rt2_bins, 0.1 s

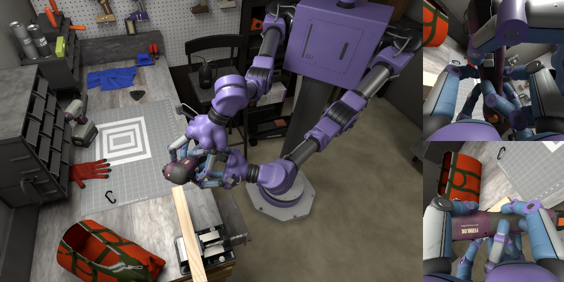R 851 -188 280, 42 -26 -87, -70 52 -49, 75, tips 0 -57 177, 42 -7 176, -6 38 175, -44 5 175. L 817 -200 259, 28 -96 0, 19 5 98, 52, tips 0 38 175, 39 -10 176, 13 -34 174, -28 12 173. Camera 1254 137 948, -58 -35 -74, -53 85 1

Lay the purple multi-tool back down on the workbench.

0 128 128 128 128 128 128 177 128 128 128 128 129 128 129 129 129 128 127 128 128 128 128 128 128 128 206 129 134 131 140 119 136 132 116 137 119 137 135
